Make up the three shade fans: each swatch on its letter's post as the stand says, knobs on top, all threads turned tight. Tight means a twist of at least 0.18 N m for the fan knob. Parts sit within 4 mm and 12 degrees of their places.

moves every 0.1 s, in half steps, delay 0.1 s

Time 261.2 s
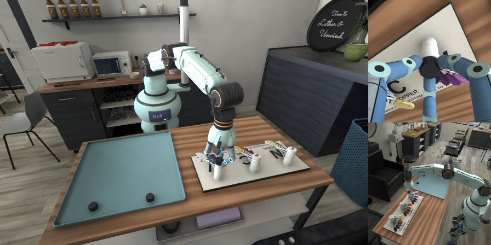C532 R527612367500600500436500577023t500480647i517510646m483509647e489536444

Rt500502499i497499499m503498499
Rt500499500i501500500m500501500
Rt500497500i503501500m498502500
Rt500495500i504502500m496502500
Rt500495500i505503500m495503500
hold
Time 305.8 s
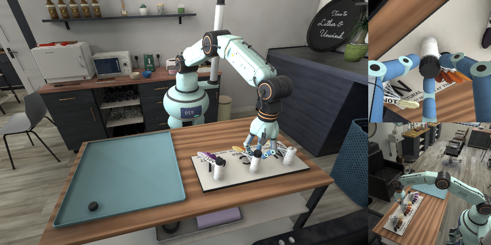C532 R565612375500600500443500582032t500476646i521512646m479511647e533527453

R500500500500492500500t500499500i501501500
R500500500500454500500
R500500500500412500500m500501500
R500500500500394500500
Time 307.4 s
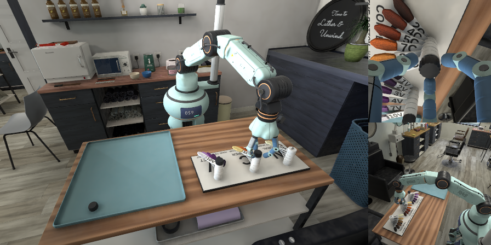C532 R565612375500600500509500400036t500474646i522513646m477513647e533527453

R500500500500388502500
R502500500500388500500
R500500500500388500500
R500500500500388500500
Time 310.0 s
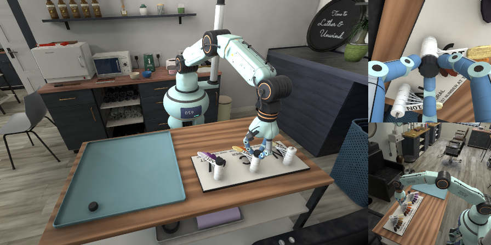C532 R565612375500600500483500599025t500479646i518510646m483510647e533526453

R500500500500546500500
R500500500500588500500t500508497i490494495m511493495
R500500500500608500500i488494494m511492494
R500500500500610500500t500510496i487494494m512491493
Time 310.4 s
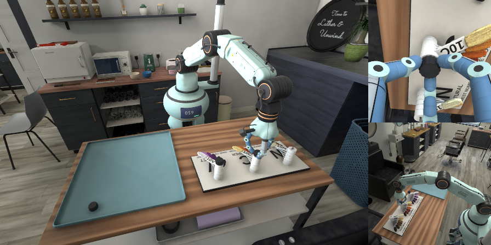C532 R565612375500600500527500596024t500480646i518509646m484510646e533526453

R500500500500610500500t500511495i485493493m514490492
R498500500500612500500
R498500500500612498500
R500500500500612498500
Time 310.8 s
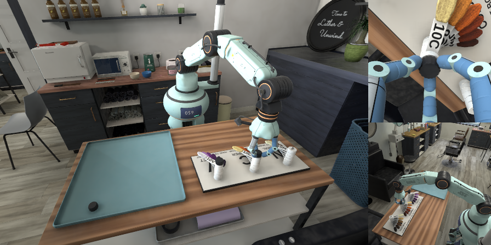C532 R565612375500600499589501545023t500480646i517510646m484510646e534527453

R500500500500612500500
R500500500502612500500
R500500500500612498500
R500500500500612498500
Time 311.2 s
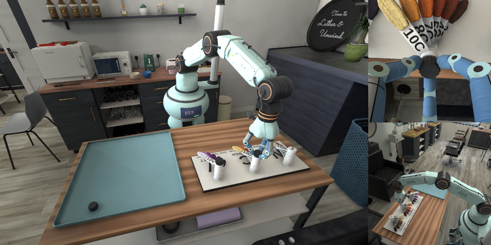C532 R565612375500600500593500463023t500480646i517510646m484510646e534527453

R500500500500610500500
R500500500500612500500
R500500500500610500500
R500500500500610498500
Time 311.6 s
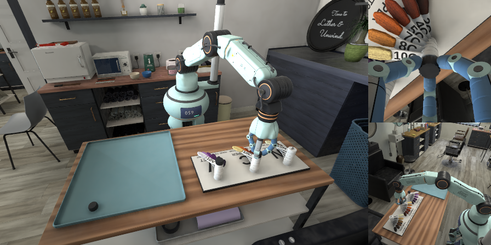C532 R565612375500600500535500406023t500480646i517510646m484510646e533527453

R500500500500610498500
R500500500500612500500
R500500500500610500500
R500500500500612500500
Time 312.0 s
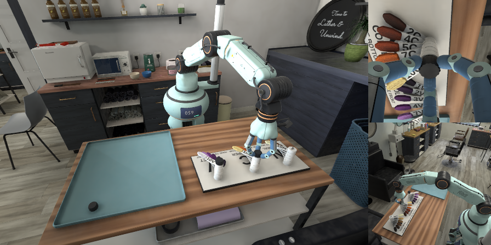C532 R565612375500600500455500411023t500480646i517510646m484510646e533527453

R500500500500612500500
R500500500500612500500
R500500500498612500500
R500500500498614500500
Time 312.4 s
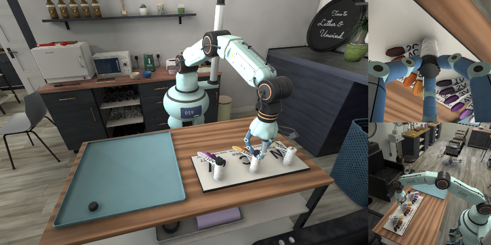C532 R565612375500600500404500474023t500480646i517510646m484510646e533527453

R500500500500610498500
R500500500500610498500
R500500500500612500500
R500500500500606500500
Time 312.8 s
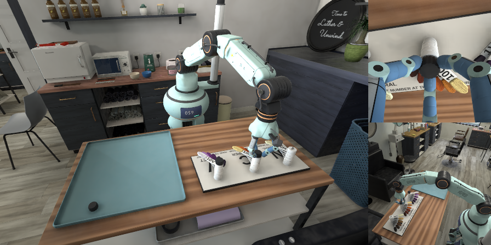C532 R565612375500600500416500554023t500480646i517510646m484510646e533526453

R500500500500566500500
hold
hold
hold
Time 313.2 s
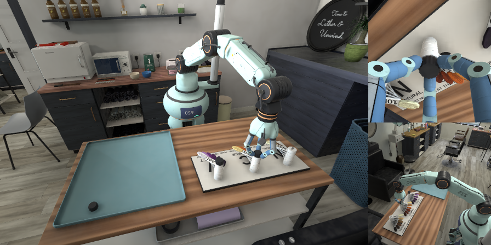C532 R565612375500600500443500582023t500480646i517510646m484510646e533526453

R498500500500500500500t500506498i493496497m507495497
Rt500501500i499500500m501500500
Rt500498500i502501500m498501500
R500500500t500496500i504502500m497502500
Rt500496499m497502499
Ri503502500
Rt500499500m497502500
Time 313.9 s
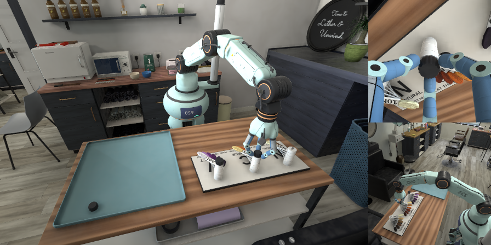C532 R565612375500600500443500582030t500476646i520511646m481511647e533526453

Rt500499500
R500500500500476500500i501501500
R500500500500430500500t500499500
R500500500500400500500m499500500
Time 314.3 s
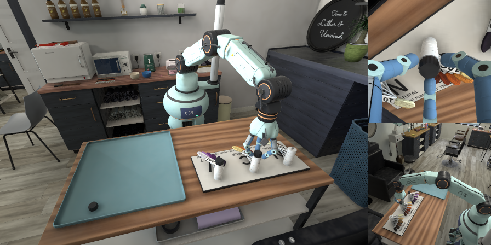C532 R565612375500600500432500573035t500474646i522513646m478513646e533526453

R500500500500390500500
R500500500500388502500
R500500500500390502500
R500500500500390500500
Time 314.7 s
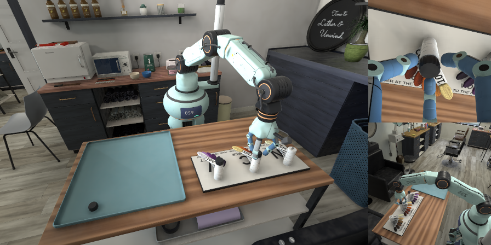C532 R565612375500600500400500500036t500474646i522513646m477513646e533526453

R500500498500390500500
R500500498500390500500
R500500500500390500500
R500500500500388500500
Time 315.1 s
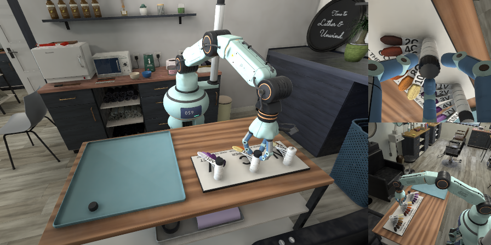C532 R565612375500600500432500426036t500474646i522513646m477513646e533527453

R500500500500386500500
R500500500500388502500
R500500500500388502500
R500500500500388500500
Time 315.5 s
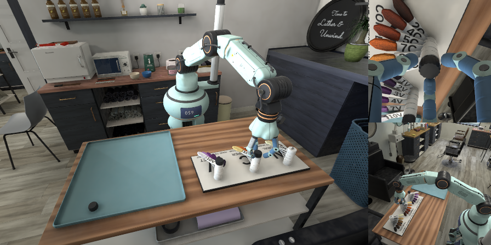C532 R565612375500600499510500401036t500474646i522513646m477513646e533527453

R500500500500390500500
R500500500500388500500
R500500500500390502500
R500500500500390502500
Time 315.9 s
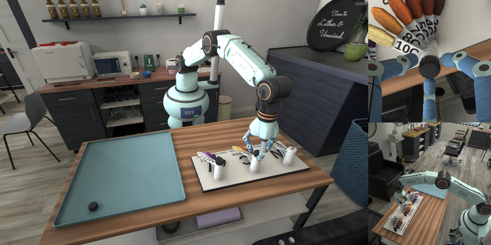C532 R565612375500600500580500441036t500474646i522513646m477513646e533527453

R500500500500388500500
R500500500500388500500
R500500500500390500500
R500500500500388502500
